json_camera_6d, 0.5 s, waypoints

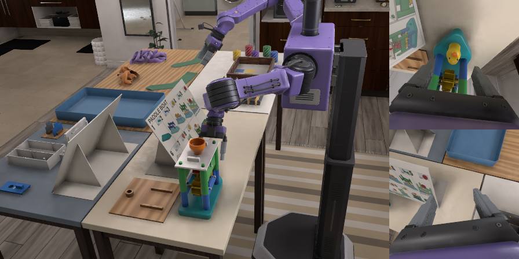R 38 -341 1875, -51 78 36, -14 -48 86, 80. L 66 106 1539, -10 99 -3, 96 9 -28, 80. Base. Camera 963, -7 -86 -50
{"right": {"position": [0.038, -0.341, 1.875], "rotation": [-0.849, -0.389, -0.357, -0.141, -0.485, 0.863], "gripper": 0.080}, "left": {"position": [0.066, 0.106, 1.539], "rotation": [0.275, 0.055, 0.960, 0.956, 0.087, -0.279], "gripper": 0.080}, "base": [0.000, 0.000, 0.000]}

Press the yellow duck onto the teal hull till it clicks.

{"right": {"position": [0.038, -0.341, 1.874], "rotation": [-0.849, -0.389, -0.357, -0.141, -0.485, 0.863], "gripper": 0.080}, "left": {"position": [0.101, 0.044, 1.517], "rotation": [0.275, 0.059, 0.960, 0.957, 0.082, -0.279], "gripper": 0.080}, "base": [0.000, 0.000, 0.000]}
